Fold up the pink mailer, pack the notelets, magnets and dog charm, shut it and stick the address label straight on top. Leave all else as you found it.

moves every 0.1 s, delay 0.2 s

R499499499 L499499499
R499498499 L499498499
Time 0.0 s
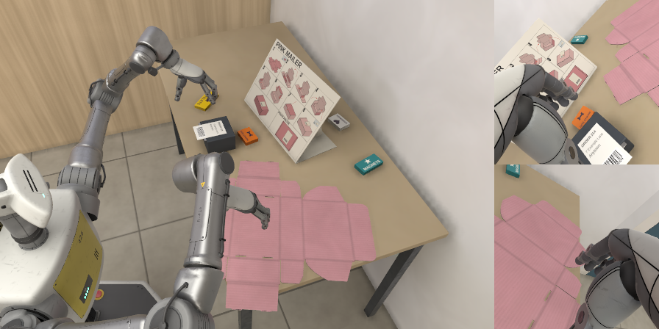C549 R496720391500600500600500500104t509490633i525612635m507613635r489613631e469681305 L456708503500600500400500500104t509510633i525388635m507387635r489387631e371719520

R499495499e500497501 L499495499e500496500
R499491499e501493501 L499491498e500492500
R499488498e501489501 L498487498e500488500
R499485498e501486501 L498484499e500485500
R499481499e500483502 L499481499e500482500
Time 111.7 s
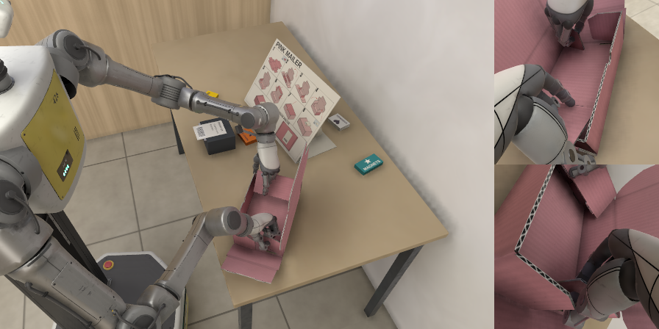C549 R519763396540588473558499581000t518542622i520556623m507550566r489547560e437717317 L511757454480598503463490592044t513484634i516396635m507453580r489457569e434705507

R500512499t504529485 L509504501502507499500t502475494i501536499m500500496r500499498
Rt504529485 L511504500502508499500t504459487i502551493r500500497
Rt504529485 L513503501502508498500t503464487i502549491m500500497r500500497
Rt504529485 L513502500502508498500t503463486i502546489m500500497r500499497
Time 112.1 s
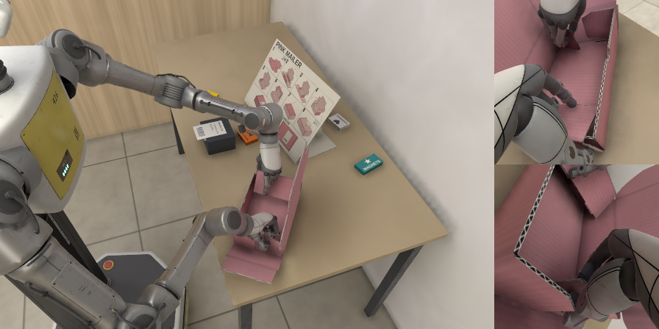C549 R519763396540588473558499581000t518542621i520555622m507550566r489547560e437717317 L514757454483598507472489595033t514476633i518400636m507453578r489456569e437703506

Rt504529485 L513503499501508499500t504460484i502522491m500500497
Rt504529485 L513503498501508499500t503468489i501512495m500500497r500499497
Rt504529485 L514503495501507499500t502476494i500503499m500500497r500499497
Rt504529485 L514503493501507499500t501486497i499496501m500500497
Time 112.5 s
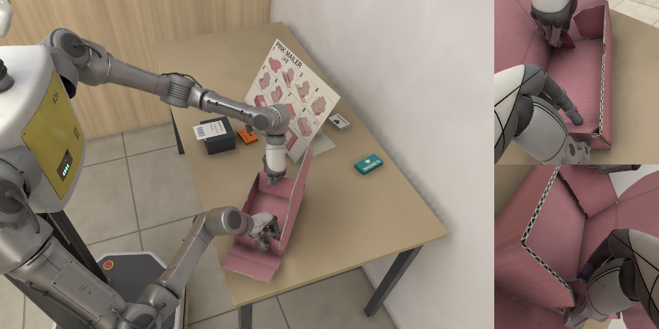C549 R519763397540588473558499581000t518542622i520555622m507550566r489547560e437717317 L519757455488599511485487598009t516468632i519433633m507452574r489455565e443699503

Rt504529485 L513503493501507499500t500490498i498492502m500500497r500499497
Rt504529485 L513503493501507499500t500493498i498491502m500500497
Rt504529485 L512502494501506499500t499496499i499493501m500499498
Rt504529485 L510501496501505500500t499497499i500495500m500500501r500501502
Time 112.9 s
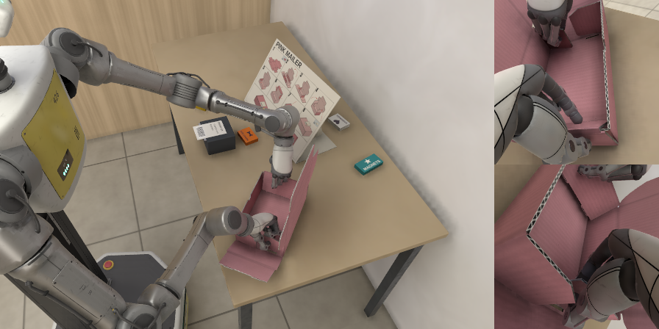C549 R519763396540587472559499581000t518541622i520555622m507550566r489547560e437717317 L524758454491599514496486599009t516466634i518429634m507452570r489454561e450696498

Rt504529485 L506500497501503500500t499499499i500496500m500500503r500501503
Rt504529485 Lt499500500m500501504r500501504
Rt504529485 L501500499t499500500m500501504r500501504
Rt504529485 Lt499500500i499499500m500501505r500501504
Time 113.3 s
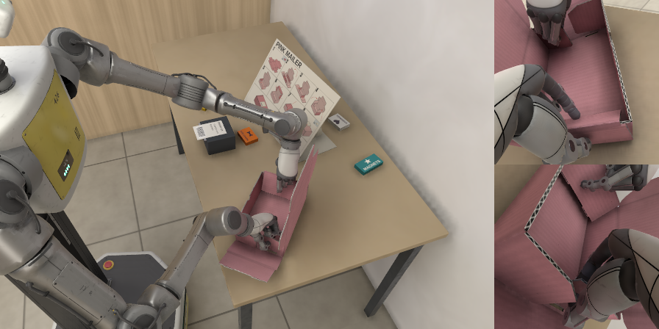C549 R519763396540587473558499581000t518541622i520555622m507550566r489547560e437717317 L528758452492598516503485599014t516466633i517420635m507452569r489454562e454693493

Rt504529485 Lt499500500m500500505r500501503
Rt504529485 Lt499500500r500501503
Rt504529485 Lm500500504
Rt504529485 Li500499500
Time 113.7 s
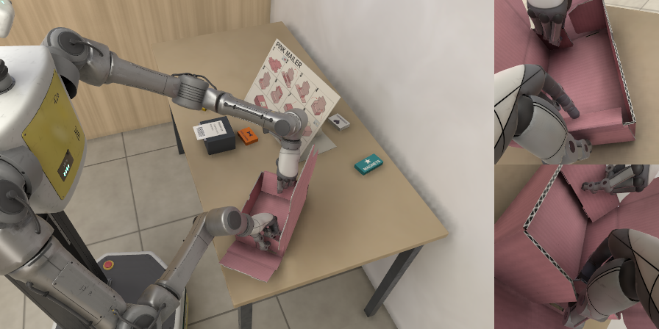C549 R519763396540587473558499581000t518541622i520555622m507550566r489547560e437717317 L529758452493599516503485599016t515468634i516419635m507453573r489456567e455693493

Rt504529485 L501502501500501500500t500489498i501507500
Rt504529485 L503502500500502500500t502475492i503522496m500500501r500500499
Rt504529485 L505502499500503501500t504462483i505536488m500500498r500500497
Rt504529485 L507502498500503501500t504458478i504535486m500500497
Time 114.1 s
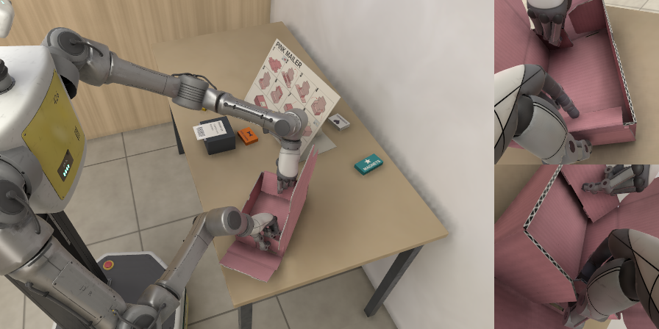C549 R519763396540587473558499581000t518541622i520555622m507550566r489547560e437717317 L529758452493599516504484599016t516468634i516419635m507453576r489456568e455693492

Rt504529484 L507502497500503500500t505454476i503530487m500500497r500499497
Rt504529484 L506502496499503500500t505455476i499524490m500500497r500499497
Rt504529484 L505502496t506455475m500500497r500499497
Rt504530484 L504503495t505456476m500500497r500499497
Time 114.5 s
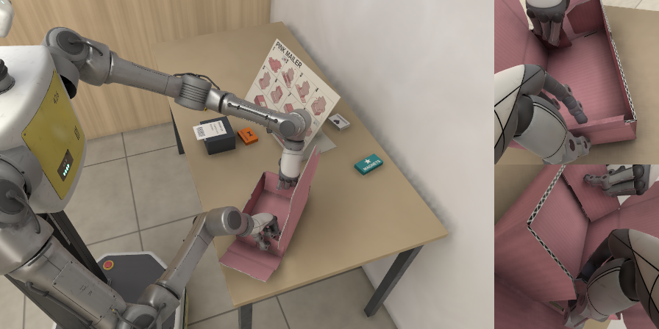C549 R519763396540587473558499581000t518541622i520555622m507550566r489547560e437717317 L531758452494598517509484598004t516464633i525436632m507451573r489456565e458690489

Rt504530484 L503504495501500500500t505458477m500500497
Rt504530484 Lt505458477r500499498
Rt504530484 L501504496t505458476
Rt504530484 L501505496t505458476r500499499
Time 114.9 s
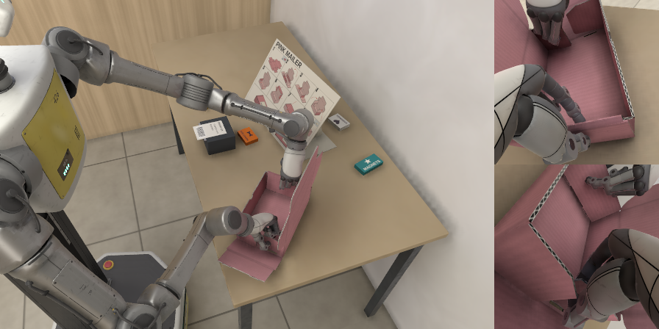C549 R519763396540587472559499581000t518541622i520555622m507550566r489547560e437717317 L532758452494598517511484598002t517462633i522436633m507451569r489454561e460689487

Rt504530484 L502505496t505458476
Rt504530484 L502506496t505462480i501526486
Rt504530484 L502506496t505462480
Rt504530484 L502507497501499500500t505462480
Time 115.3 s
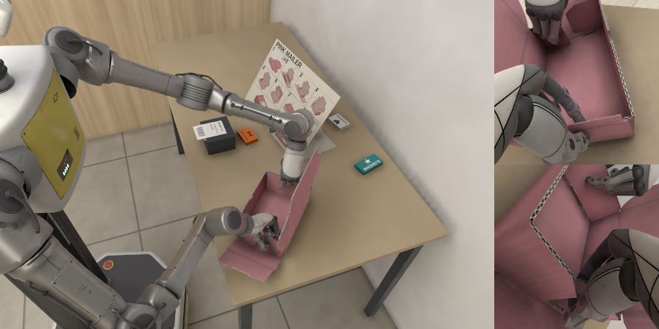C549 R519763396540587472559499581000t518541622i520555622m507550566r489547560e437717317 L532758452494598517511484598001t517461633i522436633m507451568r489453560e460689487

Rt504530484 Lt505461480
Rt504530484 L503507498t505462480
Rt504530484 Lt505462480
Rt504530484 Lt505462480
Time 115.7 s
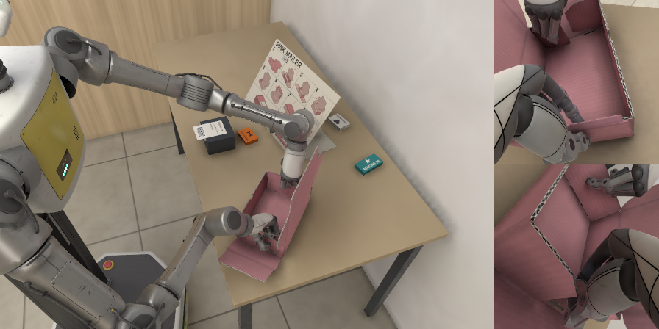C549 R519763396540587472559499581000t518541622i520555622m507550565r489547560e437717317 L532758452494598518511483598001t517461633i519437632m507451568r489453560e460689486

Rt504530484 Lt505462480
Rt504530484 Lt505462480
Rt504530484 Lt505462480
R499511499t504530484 L500506498t505462480
R498510496500498501500t504530484 L497505496t505462480
R498509493500496501500t504530484 L493504494t505462480
